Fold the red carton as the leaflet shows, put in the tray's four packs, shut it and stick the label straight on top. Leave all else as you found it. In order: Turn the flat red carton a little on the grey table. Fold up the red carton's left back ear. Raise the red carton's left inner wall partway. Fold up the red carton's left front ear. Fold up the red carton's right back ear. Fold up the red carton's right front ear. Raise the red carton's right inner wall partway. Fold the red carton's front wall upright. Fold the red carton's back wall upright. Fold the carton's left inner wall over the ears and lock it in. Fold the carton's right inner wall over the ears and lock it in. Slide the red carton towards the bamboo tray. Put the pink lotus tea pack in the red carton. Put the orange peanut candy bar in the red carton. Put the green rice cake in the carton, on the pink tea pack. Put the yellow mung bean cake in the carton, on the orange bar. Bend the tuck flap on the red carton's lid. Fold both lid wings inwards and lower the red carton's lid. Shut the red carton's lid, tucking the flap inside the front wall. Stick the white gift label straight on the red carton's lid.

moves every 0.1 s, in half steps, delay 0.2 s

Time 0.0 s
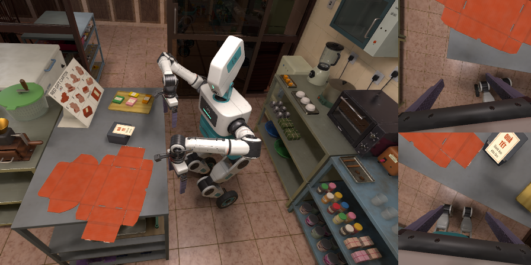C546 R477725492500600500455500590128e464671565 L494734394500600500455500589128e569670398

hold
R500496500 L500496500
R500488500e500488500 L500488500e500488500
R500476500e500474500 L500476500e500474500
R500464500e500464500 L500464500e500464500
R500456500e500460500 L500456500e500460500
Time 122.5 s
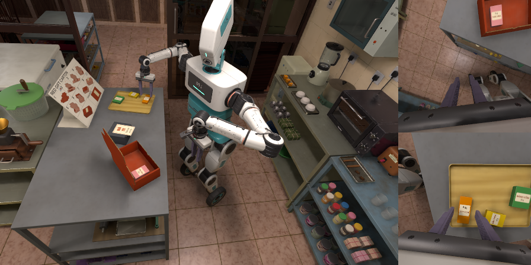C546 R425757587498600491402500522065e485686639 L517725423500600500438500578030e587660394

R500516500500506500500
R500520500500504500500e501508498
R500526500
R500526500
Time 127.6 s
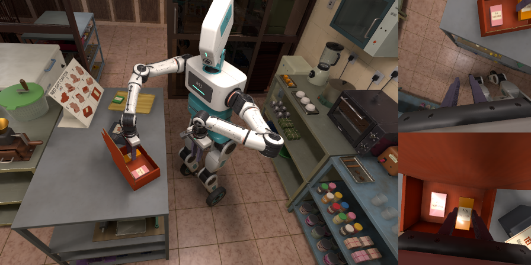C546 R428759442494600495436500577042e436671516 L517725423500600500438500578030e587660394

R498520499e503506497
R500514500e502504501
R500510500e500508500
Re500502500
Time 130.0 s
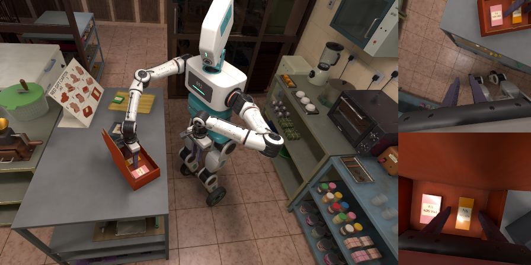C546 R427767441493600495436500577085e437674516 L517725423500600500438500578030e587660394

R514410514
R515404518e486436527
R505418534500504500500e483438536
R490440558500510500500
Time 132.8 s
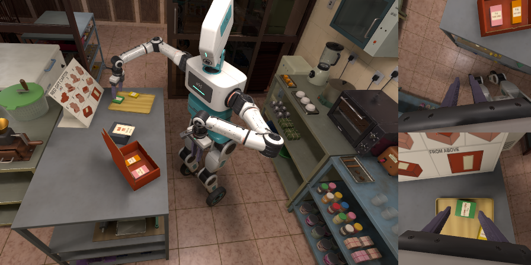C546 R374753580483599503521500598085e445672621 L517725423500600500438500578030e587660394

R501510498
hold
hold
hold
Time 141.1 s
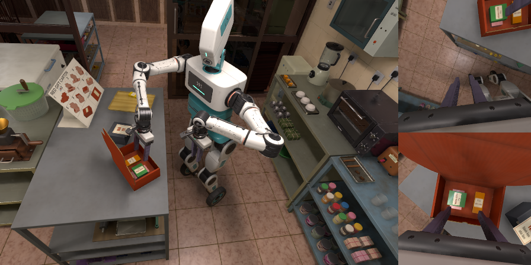C546 R442740442487598488432500573082e433661522 L517725423500600500438500578030e587660394

R464496629503488497500
R464498629503488497500e464494623
R464500629504488499500e477496623
R464504629504488499500e488500627
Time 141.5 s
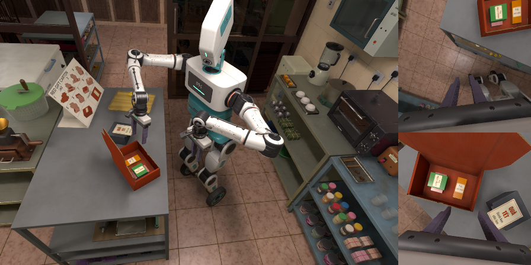C546 R434739469490599488426500567082e422659549 L517725423500600500438500578030e587660394

R462508629505488498500e499508633
R462510629503488497500e511516634
R464512629503488499500e525518632
R465514628504488499500
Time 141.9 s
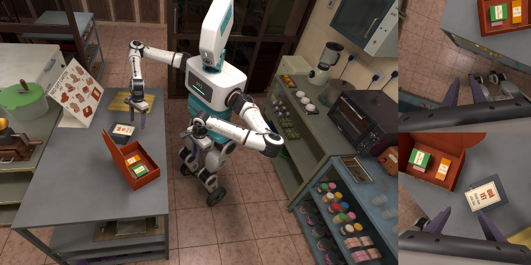C546 R426740497491599488420500560082e422661579 L517725423500600500438500578030e587660394

R463516627504488499500
R462518629504488499500
R464518629503488499500
R465516628503490499500
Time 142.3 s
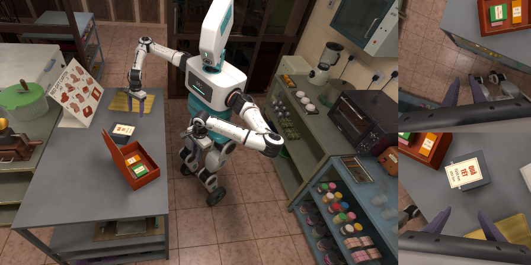C546 R418743525493599489415500552082e432667607 L517725423500600500438500578030e587660394

R463516625504490499500
R463516625504488499500
R463516627504488499500e577526558
R465516628504488499500e569530544
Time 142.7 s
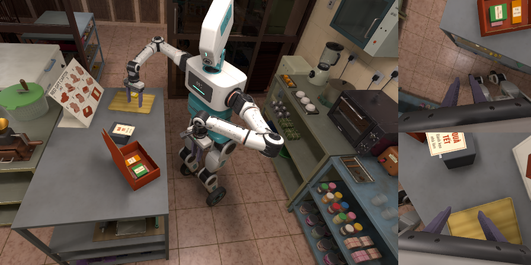C546 R411747553495599490410500545082e450673626 L517725423500600500438500578030e587660394

R463516625503488499500
R464518623503488499500
R465518621504488501500
R470516600504490501500
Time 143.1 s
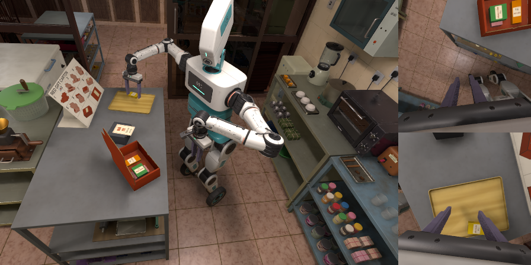C546 R403750580497599490407501536082e464678634 L517725423500600500438500578030e587660394

R479514569502494501500
R486514538502496501500e506504502
R495516515e500504500
R499512502e500502500
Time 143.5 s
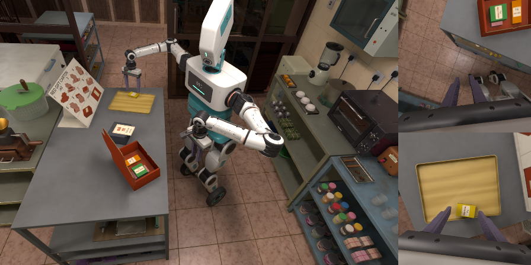C546 R399754597498600491405501531082e468678636 L517725423500600500438500578030e587660394

Re500500500
R498500499
hold
hold
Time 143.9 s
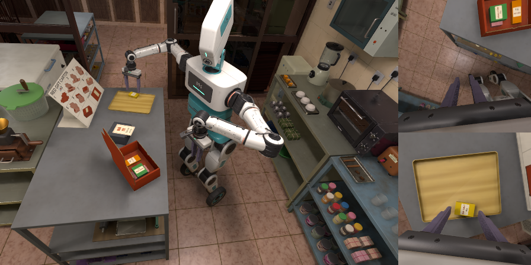C546 R398755597497600491405500531082e467679635 L517725423500600500438500578030e587660394

R499520497
R498538495
R498540495
R499532497
R500528500
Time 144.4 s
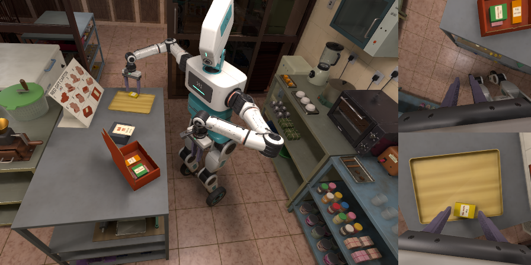C546 R398761596498600492405500531082e465678635 L517725423500600500438500578030e587660394

R500524500
R500516500
hold
hold
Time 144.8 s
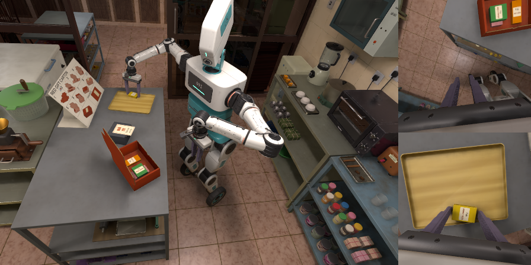C546 R398766596498600492405500531082e464677634 L517725423500600500438500578030e587660394

hold
hold
R500500500500500500497
R500500500500500500496
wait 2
R500500500500500500497
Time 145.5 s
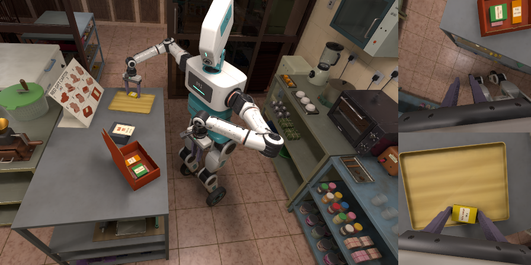C546 R398767596497600492405500531078e464677634 L517725423500600500438500578030e587660394

hold
R500500500500500500497
hold
R500500500500500500497
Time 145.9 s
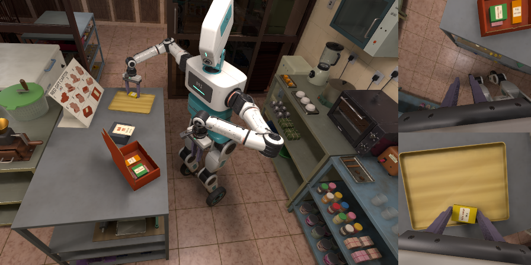C546 R398767596497600492405500531072e464677634 L517725423500600500438500578030e587660394

hold
R500500500500500500497
hold
hold
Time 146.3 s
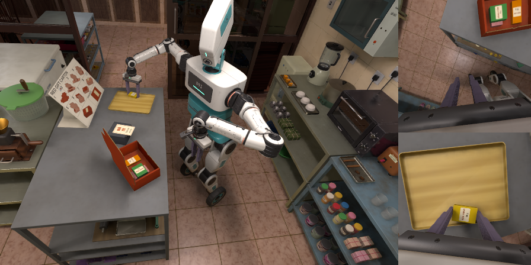C546 R398767596497600492405500531068e464677634 L517725423500600500438500578030e587660394

R500500500500500500497
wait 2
R501472498e508508503
R500446494e511510504
R506444472500502500500
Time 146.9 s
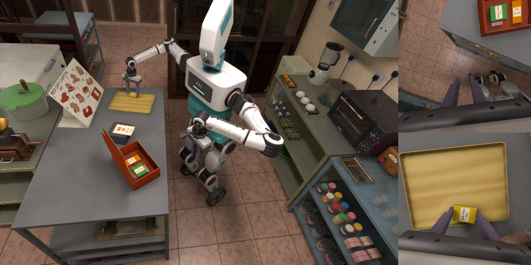C546 R398764596497600492405500531065e465678634 L517725423500600500438500578030e587660394

R512454445500506500500
R517466411500510500500
R524474385500512500500
R527476373501512498500
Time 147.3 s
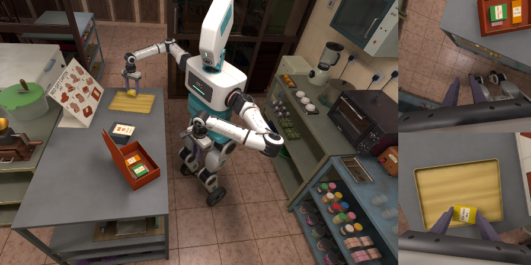C546 R400754585496600492406500535065e463678634 L517725423500600500438500578030e587660394

R527478372501514498500
R527478372498514499500
R527476373498514499500
R527476373498514499500
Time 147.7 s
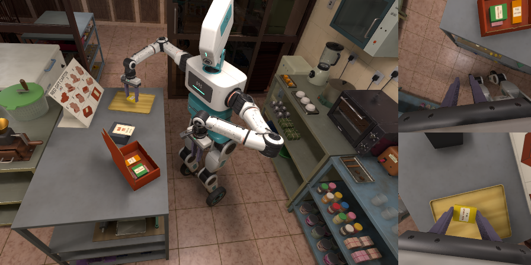C546 R406749557496600493410499544065e449673625 L517725423500600500438500578030e587660394

R527478372498514499500e427466414
R527476372498514499500
R525476373498514499500
R527480373498514499500
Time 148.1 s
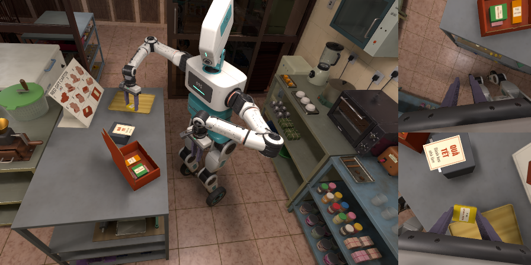C546 R412744529495600493415499553065e432666606 L517725423500600500438500578030e587660394

R527482373498514499500
R527486372498512499500e468474378
R527492372498512499500e479478369
R525494371497514501500e491486373
